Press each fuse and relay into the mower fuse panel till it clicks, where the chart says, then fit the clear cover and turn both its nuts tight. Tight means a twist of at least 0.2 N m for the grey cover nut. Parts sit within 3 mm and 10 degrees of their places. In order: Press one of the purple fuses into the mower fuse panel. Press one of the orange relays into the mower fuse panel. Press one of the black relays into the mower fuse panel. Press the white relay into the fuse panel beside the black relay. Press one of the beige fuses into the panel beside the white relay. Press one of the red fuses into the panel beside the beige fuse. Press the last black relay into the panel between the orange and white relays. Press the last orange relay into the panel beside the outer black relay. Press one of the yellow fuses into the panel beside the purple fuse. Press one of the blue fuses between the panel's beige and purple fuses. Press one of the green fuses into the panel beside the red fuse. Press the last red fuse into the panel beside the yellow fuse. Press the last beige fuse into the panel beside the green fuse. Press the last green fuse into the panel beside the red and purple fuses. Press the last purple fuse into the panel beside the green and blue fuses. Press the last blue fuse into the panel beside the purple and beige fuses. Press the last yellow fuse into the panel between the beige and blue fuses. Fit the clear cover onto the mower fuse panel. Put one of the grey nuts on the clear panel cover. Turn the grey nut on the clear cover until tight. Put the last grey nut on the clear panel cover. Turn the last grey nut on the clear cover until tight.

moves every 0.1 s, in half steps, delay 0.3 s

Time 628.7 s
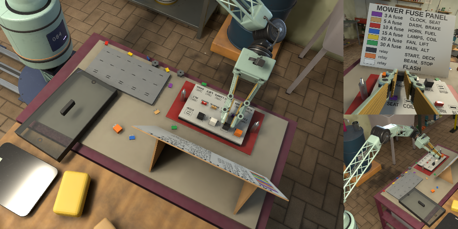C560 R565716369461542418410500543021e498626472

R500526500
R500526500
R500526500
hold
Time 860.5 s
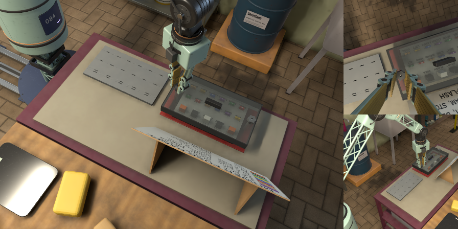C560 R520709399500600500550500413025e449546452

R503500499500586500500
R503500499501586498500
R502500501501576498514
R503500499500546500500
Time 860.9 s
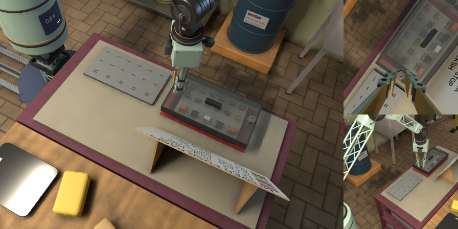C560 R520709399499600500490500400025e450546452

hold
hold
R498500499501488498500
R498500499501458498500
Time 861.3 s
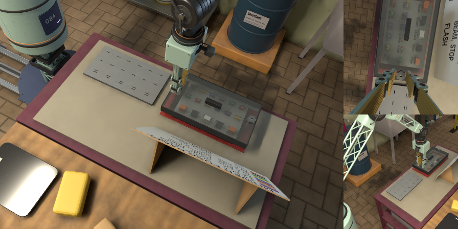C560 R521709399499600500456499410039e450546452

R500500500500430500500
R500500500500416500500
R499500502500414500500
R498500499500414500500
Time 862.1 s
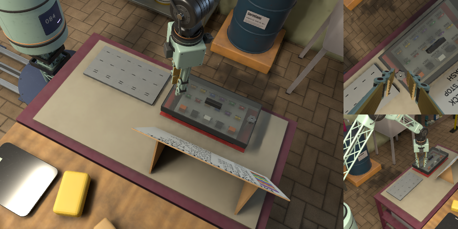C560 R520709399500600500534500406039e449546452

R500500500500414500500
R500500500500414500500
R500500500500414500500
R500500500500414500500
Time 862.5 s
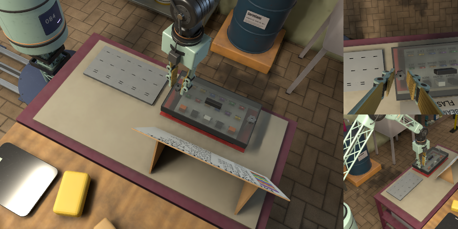C560 R520709399500600500587500450039e449546452

R500500500500414500500
R498500499500414500500
R500500500500414500500
R500500500500414500500
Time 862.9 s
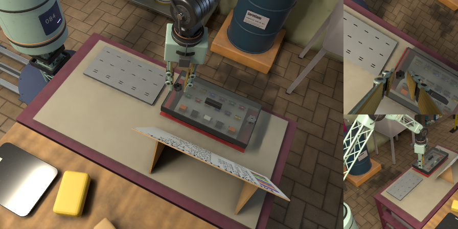C560 R520709399500600500600500510039e449546452

R500500500500414500500
R500500500500414500500
R500500500500414500500
R500500500500414500500
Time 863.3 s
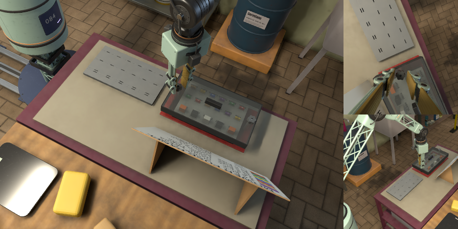C560 R520709399500600500575500566039e449546452

R500500500500416500500
R500500500500416500500
R500500500500414500500
R500500500500414500500
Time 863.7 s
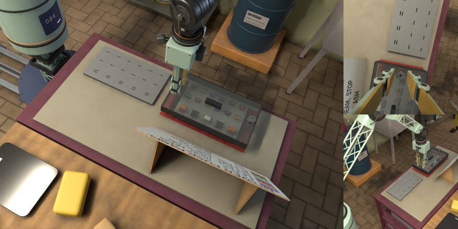C560 R520709399500600500530500595039e449546452

R500500500500414500500
R500500500500414500500
R500500500500414500500
R500500500500414500500
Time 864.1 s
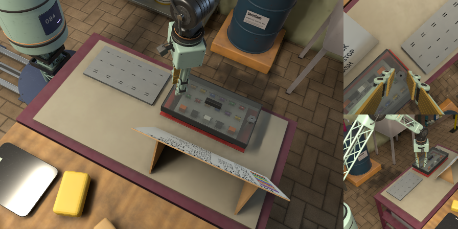C560 R520709399500600501462499593039e449546451

R500500500500414500500
R500500500500414500500
R500500500501414498500
R500500500501414498500
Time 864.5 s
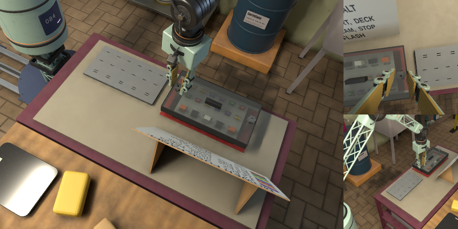C560 R520709399499600500415499553039e450546452

R500500500500430500500
R500500500500462500500
hold
hold
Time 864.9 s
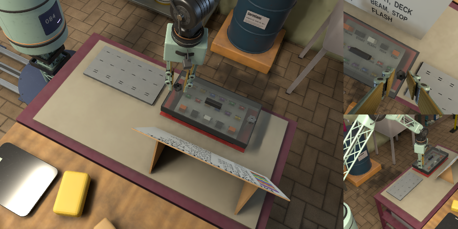C560 R520709399500600501400500498039e449546451

hold
R500500500498502499461
hold
R500500500500500500500
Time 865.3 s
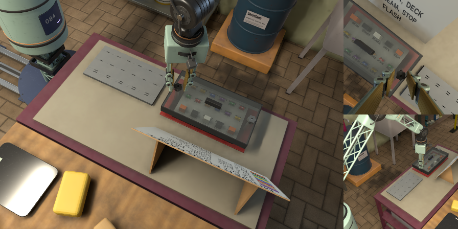C560 R520709399500600501400500493039e449546451

hold
hold
hold
hold
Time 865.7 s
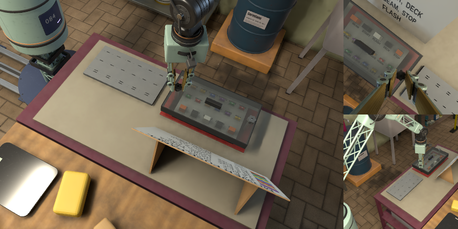C560 R520709399500600500400500493026e449546452

hold
R500500500500516500500
R500500500500548500500
R502500501500574500500
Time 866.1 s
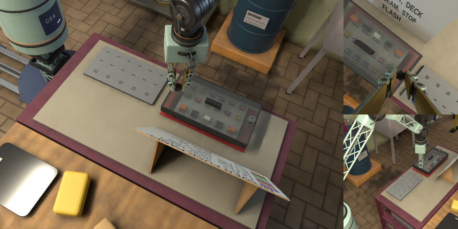C560 R520709399500600500400500493025e449546452

R502500501502584501500
R502500501502586501500
R500500500502588501500
R502500501502586501500
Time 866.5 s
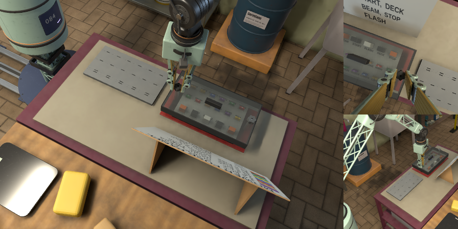C560 R520709399500600500407500537025e449546452

R502500501502586501500
R502500501502586501500
R503500499502588501500
R503500499503586499500
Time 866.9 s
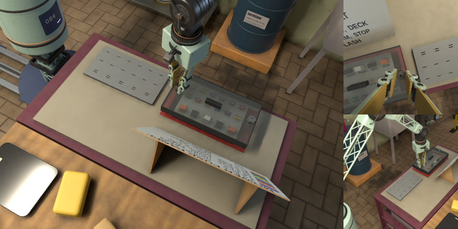C560 R520709399500600499446501584025e449546452

R503500499503586499500
R503500499501586498500
R503500499501586498500
R503500499501586498500
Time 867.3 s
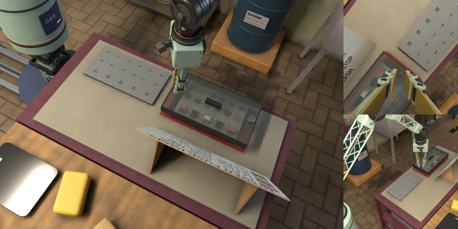C560 R520709399500600499498501600025e449546452

R501500498501586498500
R501500498501586498500
R501500498501586498500
R503500499499586497500
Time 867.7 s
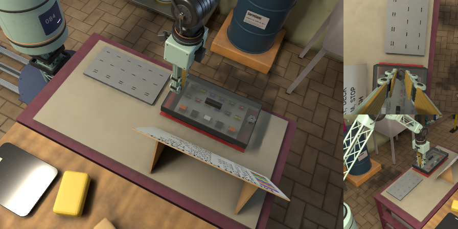C560 R520709399499600500562501578025e450546452

R501500498499586497500
R501500498499586497500
R501500498499586497500
R500500500499586497500
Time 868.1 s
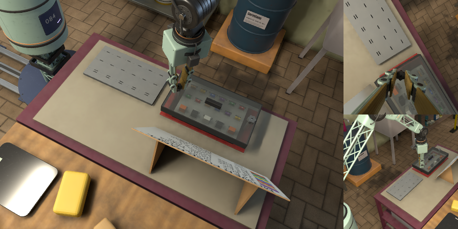C560 R520709399499600500596501527025e450547452

R500500500499586497500
R500500500499586497500
R500500500497586497500
R500500500496588498500
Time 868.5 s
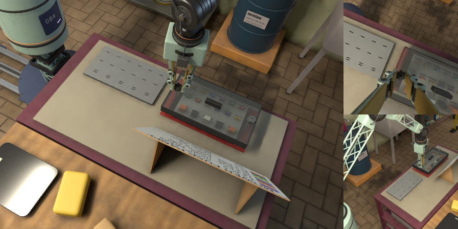C560 R520709399499600501594501467025e450547451

R500500500496588498500
R500500500496586498500
R500500500497586501500
R500500500497586501500
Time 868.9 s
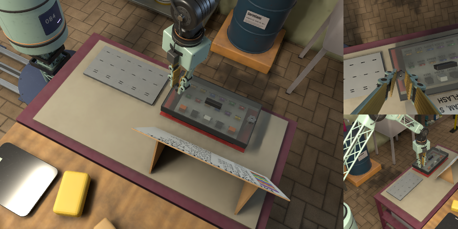C560 R520709399500600501557501418025e449547451

R500500500497586501500
R500500500497586501500
R500500500497584501513
R500500500497564501500
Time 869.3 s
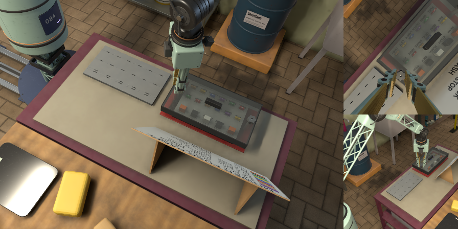C560 R520709399500600501498501400025e449546451

R500500500497532501500
R500500500499508502500
hold
R500500500499476502500
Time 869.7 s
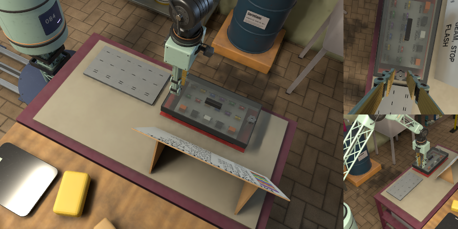C560 R520709399501600500456501410038e449546451

R500500500500444500500
R502500501500420500500
R500500500500414500500
R500500500500414500500
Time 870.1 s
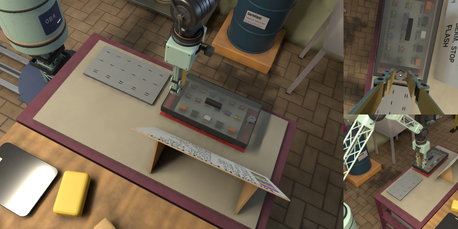C560 R520709399500600500472500404038e449546452

R500500500500414500500
R500500500500414500500
R500500500500414500500
R500500500500414500500
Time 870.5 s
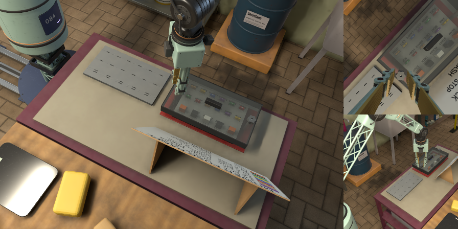C560 R520709399500600500533500405038e449546452

R500500500500414500500
R500500500500414500500
R500500500500414500500
R500500500500414500500
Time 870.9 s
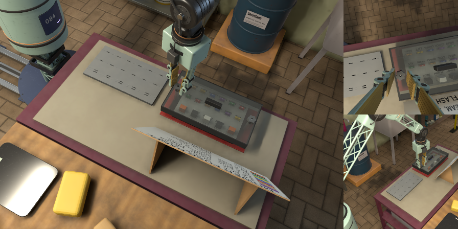C560 R520709399500600500581500442038e449546452

R500500500500414500500
R500500500500414500500
R500500500500414500500
R500500500500414500500
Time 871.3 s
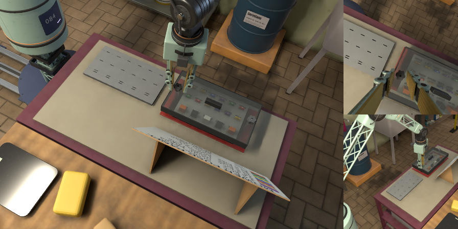C560 R520709399500600500600500500038e449546452

R500500500500414500500
R500500500500414500500
R500500500500414500500
R500500500500414500500
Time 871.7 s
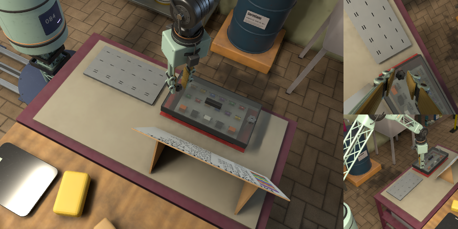C560 R520709399500600500581500558038e449546452

R500500500500414500500
R500500500500414500500
R500500500500414500500
R500500500500414500500
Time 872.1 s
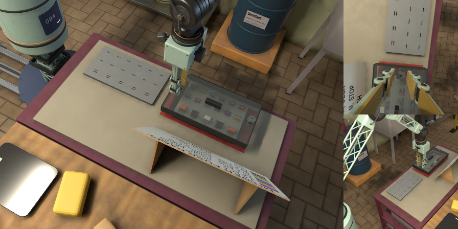C560 R520709399500600500532500595038e449546452

R500500500500414500500
R500500500500414500500
R500500500500414500500
R500500500500414500500
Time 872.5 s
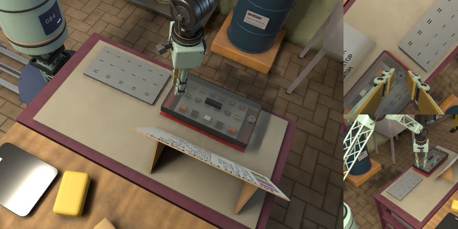C560 R520709399500600500471500596038e449546451

R500500500500414500500
R500500500500414500500
R500500500500414500500
R500500500500416500500
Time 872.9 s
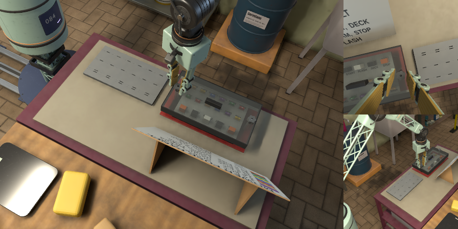C560 R520709399500600501421499561038e449546451

R500500500500418500500
R500500500500442500500
hold
R500500500501496498500
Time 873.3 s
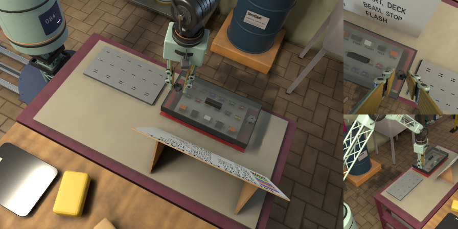C560 R520709399499600500400499505038e450547452

hold
hold
R500500500500500500462
hold
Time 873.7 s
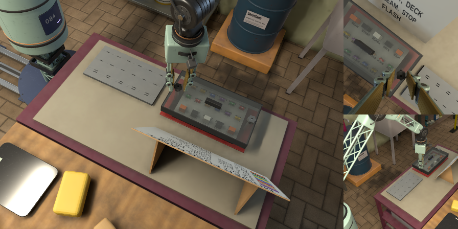C560 R520709399500600501400500494038e449546451

hold
hold
hold
hold
R501500498500502500500
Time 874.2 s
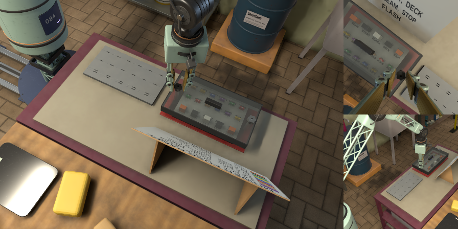C560 R520709399500600501400500494027e449546451

R501500498500528500500
R501500498500562500500
R501500498500582500500
R501500498500586500500
